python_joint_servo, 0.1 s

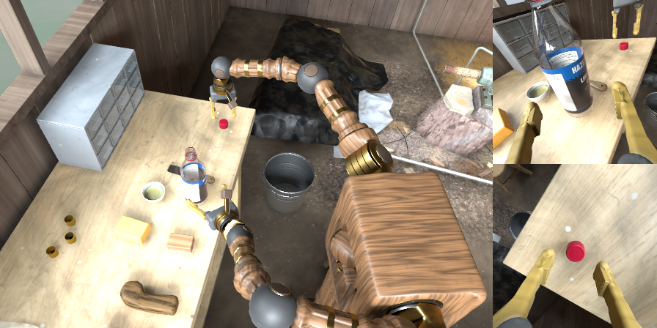R joints 125 69 38 60 110 79 -114, 437 -642 946, 0 0 -100, 99 14 0, 58. L joints 108 -9 53 88 -18 26 140, 489 -254 984, 43 -85 -31, -89 -45 0, 100. Torso joints 377. Camera 429 425 2019, -5 -61 -79, -100 5 2
right.servo_j([2.188, 1.207, 0.660, 1.048, 1.927, 1.386, -1.997])
right.gripper.move(0.058)
left.servo_j([1.879, -0.161, 0.926, 1.535, -0.308, 0.461, 2.439])
left.gripper.move(0.100)
torso.move(0.377)

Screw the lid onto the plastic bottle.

right.servo_j([2.182, 1.204, 0.661, 1.043, 1.931, 1.383, -2.000])
left.servo_j([1.877, -0.162, 0.927, 1.529, -0.309, 0.458, 2.440])
